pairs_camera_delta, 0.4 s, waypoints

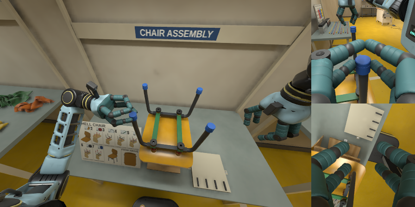R 337 80 336, 7 70 71, 22 68 -70, 37, tips 19 -27 131, 19 27 131, -19 26 131, -19 -27 131. L -82 28 339, 95 21 -21, -30 67 -68, 0, tips 18 9 127, 19 -5 126, -19 -18 130, -19 18 131. Base. Camera 1502, 0 -72 -70

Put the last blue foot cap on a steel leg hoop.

R: grip=+1 thumb thumb_x=+0 thumb_y=+0 thumb_z=+0 index index_x=+0 index_y=+0 index_z=+0 middle middle_x=+0 middle_y=+0 middle_z=+0 ring ring_x=+0 ring_y=+0 ring_z=+0 | L: position x=-1 y=+10 z=+8 rotation rx=+0.0 ry=+0.0 rz=+0.1 thumb thumb_x=+0 thumb_y=-2 thumb_z=-1 index index_x=+0 index_y=+3 index_z=-1 middle middle_x=+0 middle_y=+16 middle_z=-7 ring ring_x=+0 ring_y=-17 ring_z=-7 | base forward=+0 left=+0 turn_left=+0.0
